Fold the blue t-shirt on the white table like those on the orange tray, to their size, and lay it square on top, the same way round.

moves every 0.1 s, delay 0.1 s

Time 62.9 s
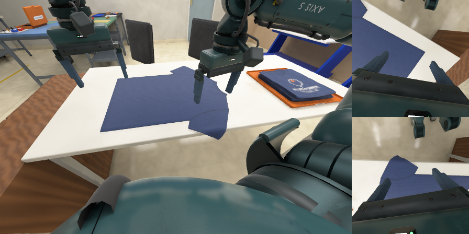C546 R531557322501600501409501458110e603514308 L449548327500600499409500458110e409504265

hold
B500499494
B500498480
B500496462
B500495447
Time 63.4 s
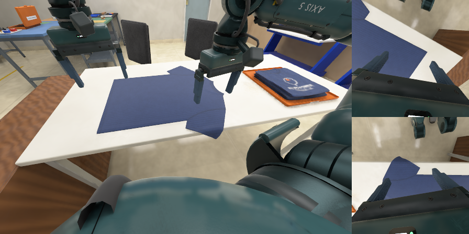C546 R531557322501600501409501458110e602514309 L449548327500600499409500458110e408504264

B500494440
B499494442
B499495450
B500497463
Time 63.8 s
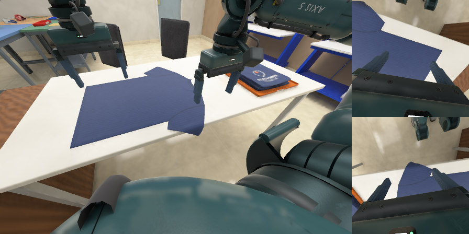C546 R531557322501600500409501458110e601514309 L449548327500600499409500458110e407504263

B500499482
hold
hold
hold
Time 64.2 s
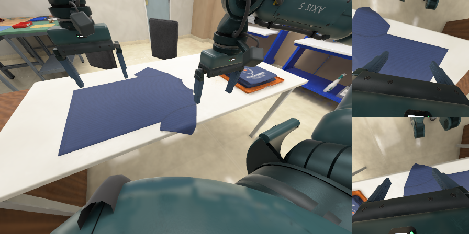C546 R531557322501600501409501458110e603515308 L449548327500600499409500458110e409504265

hold
hold
R499504502500500500497 L495505498500500500497
R498510505500500500493 L489511496500500500493
R496514507 L483517494
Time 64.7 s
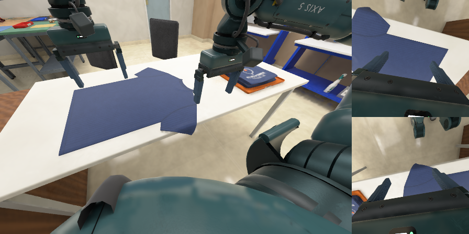C546 R531557322501600501409501458108e603515308 L448548327500600499409500458108e408504265

R495516508500500500494 L480520493500500500494
R495519509 L477523491
R495521511500500500493 L475525490500500500493
R494523512 L472528489
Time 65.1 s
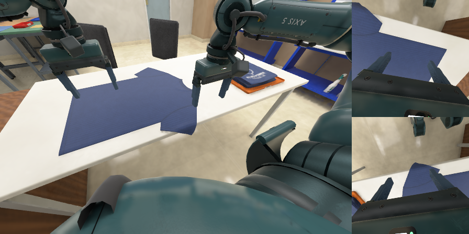C546 R529564325501600500410501457097e601516310 L440557324500600499409500458097e400508261

R493525512500501500493 L470530489500500500493
R493526513e493501507 L469532488
R493526513500500501493 L469532488500500500493
R493526513 L468532488e482512482
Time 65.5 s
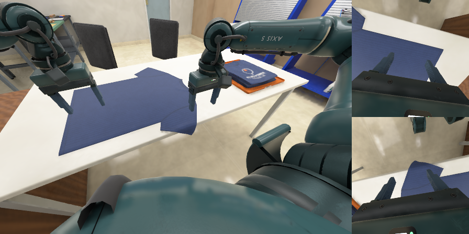C546 R526575330501600500409501458083e598518313 L428569319500600500409500458083e390515254

R493527513501500500494 L468531488500500501494
R493526514 L468531488
R493525513500500500494 L470531488500500500494
R494523512 L472529489
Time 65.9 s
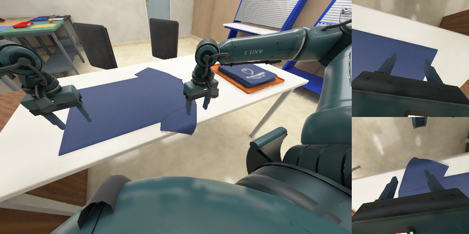C546 R523586336501600500409501458070e594520317 L414583314500600500409500458069e382521246

R494521511500500500495 L474526490500500500495
R494519509 L477523491
R495517508501501501500 L479521492
R496515507 L482518493
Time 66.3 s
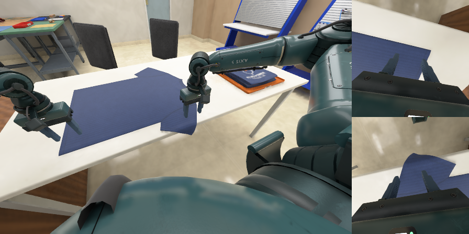C546 R520596341501600500409501458059e590522321 L403595309500600500409500458058e377527240

R498511506e494500503 L487513495
R499506503 L493507497
R499501501500500500497 L497502499500500500497
R500500500
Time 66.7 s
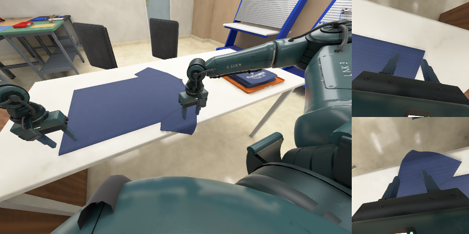C546 R519600343500600500409500459059e588523323 L397600307500600500409500458058e375530237

hold
hold
hold
R500502500 L501502500
R500504500 L501505500
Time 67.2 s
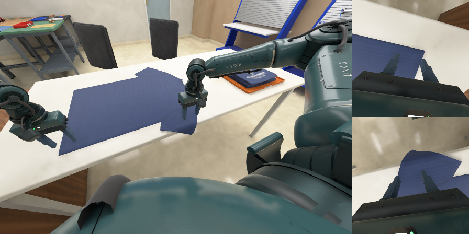C546 R519601343500600500409500459056e587523323 L397601307500600500409500458055e375530237

R500507500 L501508499
R500509500 L500509499
R500510500 L500509498
R500509500 L500510498
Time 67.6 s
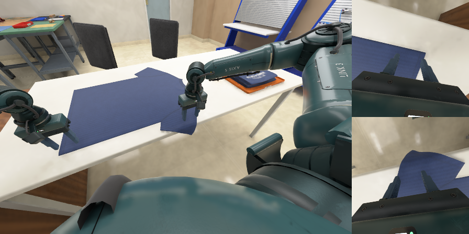C546 R519604343500600500409500459056e587524323 L397604307500600500409500458055e375531237

R500509500 L501510499
R500509500 L501509499
R500507500 L500507499
R500505500 L500506499e500499500
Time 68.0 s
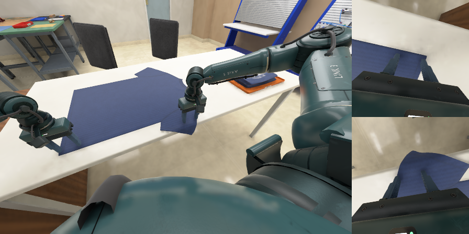C546 R519608343500600500409500459056e586526324 L397608306500600500409500458055e375533237

R500503500
hold
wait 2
R500501500 L500501500
R500502500e502506500 L500502500
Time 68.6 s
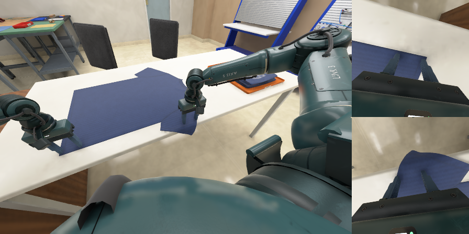C546 R519609343500600500409500459056e586526324 L397609306500600500409500458055e375533237

R500503500e503508500 L500503500
R500503500e503508500 L500503500
Re499504501
hold
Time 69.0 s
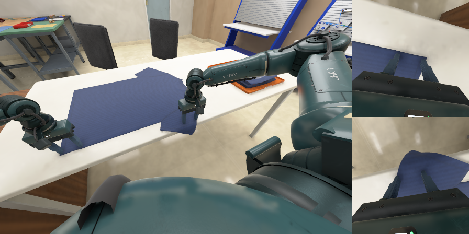C546 R519609343500600500409500459056e587529324 L397610306500600500409500458055e375533238

L500502500500500500500
hold
R500503500500500500492 L500502500500500500492
R499503499 L501502501
R498502499500500500490 L503502501500500500490
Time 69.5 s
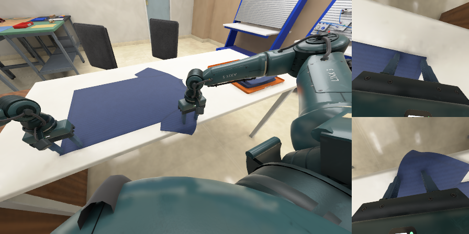C546 R519609343500600500409500459055e587529324 L397610306500600500409500458055e375533238

R497502499499499500493 L503502501500500500493
R497502498499499500490 L503502501500500500490
R497502498 L503502502
R497502498500500499490 L504502502499500499490
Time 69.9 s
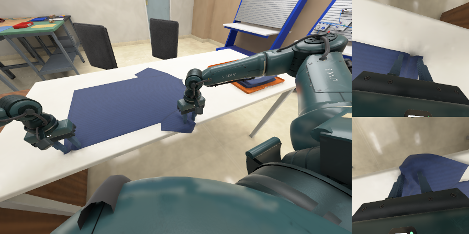C546 R518609343500600500409500458036e586529325 L398610306500600501409500458035e375533238

R497502498500500500490 L504502502
R497502498500500500493 L503502501500500500493
R497502498 L504502501
R497502498500500499493 L504502501500500500493
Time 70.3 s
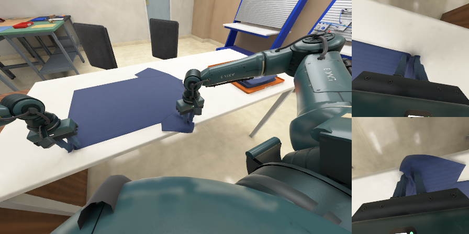C546 R516609342500600500409500458021e585528325 L400610307500600500409500458020e376533239

R497502498 L504502501
R497502498500500500493 L503502501499501500493
R496502498499500500493 L504502501499501500493
R497502498 L504502501
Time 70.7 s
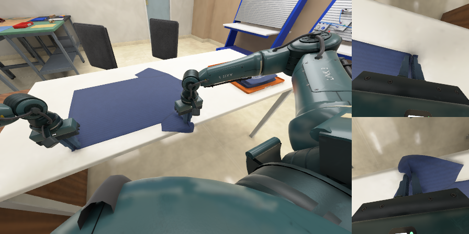C546 R515609342500600501409500458006e584528326 L401610308500600500409500458005e376533240

R498502499 L503502501
R499502499500500500500 L502502500500500499500
R500502499500500500490 L501502500
hold
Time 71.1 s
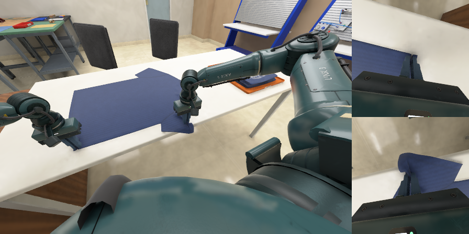C546 R514609341500600500409500459006e583528326 L402610308500600500409500458005e377533241

R500502500 L501502500500500500500
hold
hold
hold
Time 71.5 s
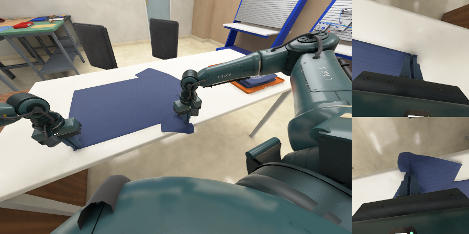C546 R514609341500600500409500459005e583528326 L402610308500600500409500458005e377533241

R501500497499500499500 L501500497499500499500
R503497494498500499500 L503498494498500499500
R504495492497500499500 L504495491497500499500
R505493491497500499500 L505493490497500498500
R505491489496500498500 L505492488496500498500
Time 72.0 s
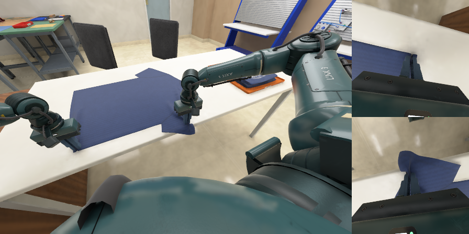C546 R515608339501600498409500459005e584528326 L403609306501600498409500458005e376533240

R506490487496500498500 L506492486496500498500
R507491485496499498500 L507492485496500498500
R508491483495500498500 L508492483495500498500
R509491482494500497500 L508493481494500498500
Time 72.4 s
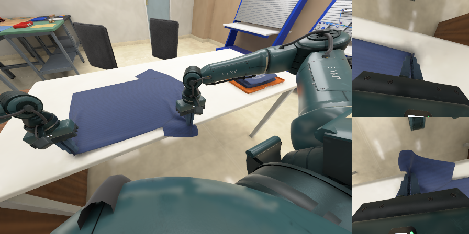C546 R518604334504600492409500458005e586527324 L406605300504600492409500458005e375532237

R510491481494500497500 L509494479494500497500e498495493
R510491479495500497500 L510494478495500497500
R511492478495500497500e508496495 L511494477495500497500
R511493478494500497500e507496495 L510495477494500498500
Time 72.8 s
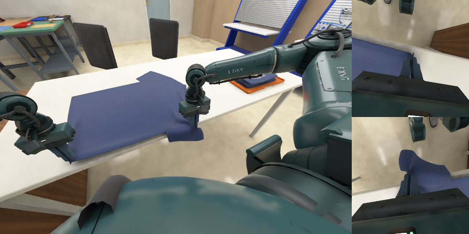C546 R522600325507599484409500459005e589526322 L410602291507598484409500458005e374530234

R510493478494500498500 L510496478494500498500
R510493479495500498500 L510497479495500498500
R509494480495500498500 L509497480496500498500
R509495482496500498500 L508498481496500498500
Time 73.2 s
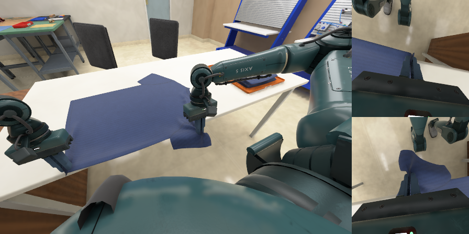C546 R526597316510597477409500459005e593525320 L414600282510597477409500458005e373530230

R508495483496500498500 L508498483496500498500
R507496484497499498500 L508498485496500498500
R507497486497499498500 L506499486497500498500e499498495
R506497489497500499500 L505499488497500499500
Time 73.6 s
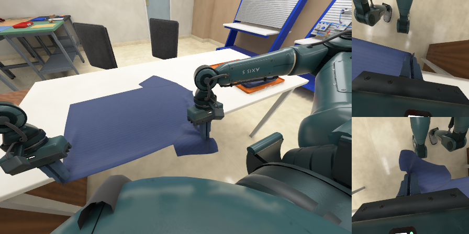C546 R530595308513595472409500458005e595526318 L417599274513595471409500458005e372530227

R504498491 L504499491
R502499495499500499500
hold
R500500500 L500500500
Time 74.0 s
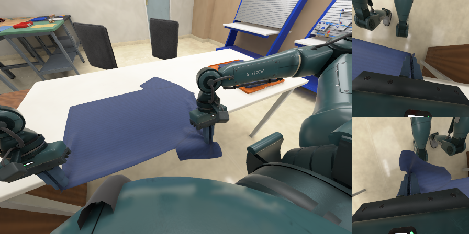C546 R531594304514594469409500458005e597526317 L419599270514594469409500458005e372530226

hold
hold
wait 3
R499494503498500500500 L499497502498500499500
R497488506496500499500 L499494504496500498500
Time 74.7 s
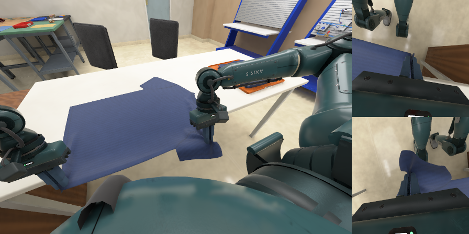C546 R531594304515594469409500458005e596526318 L419599270514594469409500458005e372530226

R495483510495500498500 L498491506495500497500
R494481513494500497500e487489506 L496490507494500497500
R492479516493500496500 L495489509493500496500
R491479519492500496500 L495489511492500496500
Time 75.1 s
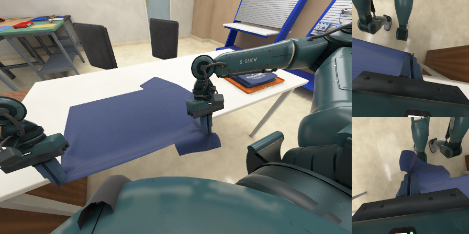C546 R529586309518590461409500459005e593523319 L418595273518590461409500458005e373529229

R489479523491500496500 L494489513491500496500
R488480526491500496500 L494490515491500496500
R486483529491499496500 L493491517491500496500
R486487530491499496500e467495512 L492493517491500496500
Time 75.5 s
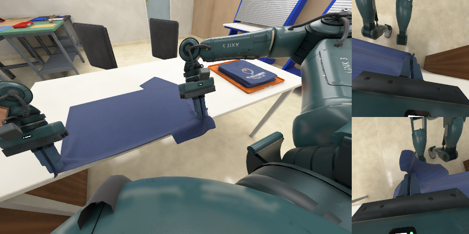C546 R524577320523583449409500459005e584520324 L415590279523583450409500458005e375529237

R486492530492500496500 L492496517491500496500
R486496529493500496500 L492499516492500496500e512503523
R487499527494500497500 L493500515493501497500
R489500525495500497500 L494500513494501498500
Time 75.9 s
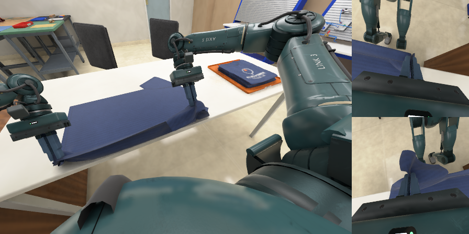C546 R518574332528574439409500458005e569520329 L412589287528574440409500458005e380531247

R490500522496500498500e469497504 L495500511495500498500
R492500517497499498500e470488500 L496500509497500498500
R496499509e481490499 L498500505
R499500503500500500500e494496499
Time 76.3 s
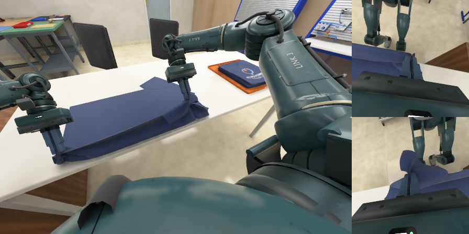C546 R515574341530569435409500458005e556519331 L410589291530570435409500459005e385533254

L500500500
hold
hold
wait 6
R501500498 L500500499 B501500500
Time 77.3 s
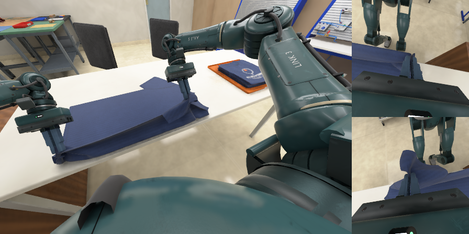C546 R514574341530569435409500458005e554518331 L410589291530570435409500459005e385533254

R502500497 L501500497 B503500500
R502500496 L502500496 B504500500
R502500496 L502500495 B506500500
R502499494 L503500494 B507500500
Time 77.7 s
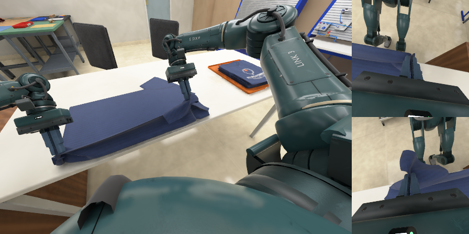C546 R515574340530569435409500458005e556518330 L410589290530570435409500459005e384533253

R503500493 L503500493499500500500 B508500500
R504500492 L504500492 B509500500
R505500491 L504500491 B510500500
R505500490 L505500490 B511500500
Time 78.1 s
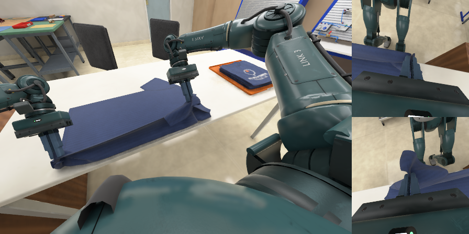C546 R517574337530570435409500458005e559517330 L412589287530569434409500459005e383533251

R505500489 L505500489 B512500500
R505500488 L505500488 B513500500
R506500488 L506500488 B514500500
R507500487e509495497 L506500487 B514500500
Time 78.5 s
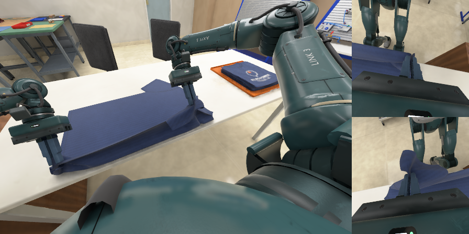C546 R519574332530570435409500458005e564516329 L414589282530569434409500459005e381532247

R507500486 L506500487 B515500500
R507499485 L507500485e495495489 B516500500
R507500486 L507500486 B516500500
R507500485 L507500485 B516500500
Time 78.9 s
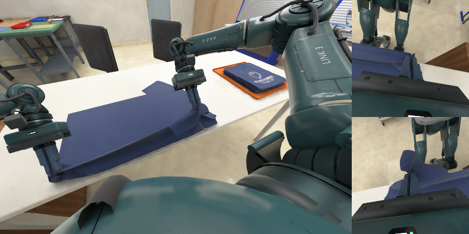C546 R522574325530570435409500458005e569514327 L417589275530569434409500459005e378531242

R507500485 L507500485 B516500500
R507500485 L507500485 B517500500
R508500485 L507500485 B517500500
R507500485 L507500485 B517500500
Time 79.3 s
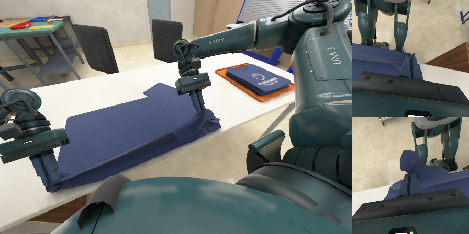C546 R525574319530570435409500458005e574514325 L420589269530569434409500459005e376531238

R507499485e510497495 L507500485 B517500500
R507499484e510497495 L507500485 B517500500
R507500485e511498495 L507500485 B516500500
R507500486499500500500 L507500485 B516500500
